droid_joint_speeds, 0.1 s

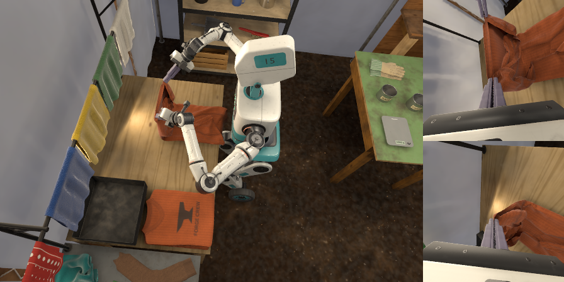R joints 87 55 -64 118 76 -70 -35, 536 -135 1041, 61 41 -68, -74 -1 -67, 2. L joints 97 52 -76 119 -104 65 -28, 535 107 1040, 61 -41 -68, -74 0 -67, 3. Torso joints 282. Base. Camera 264 866 2304, -1 -46 -89, -99 -9 6

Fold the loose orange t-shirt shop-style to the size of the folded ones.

[-0.06, -0.23, -0.09, -0.46, 0.09, -0.04, -0.19, 1.00, -0.15, -0.14, -0.05, -0.45, 0.19, -0.09, -0.32, 1.00, 0.000, 0.000, 0.000, 0.00]
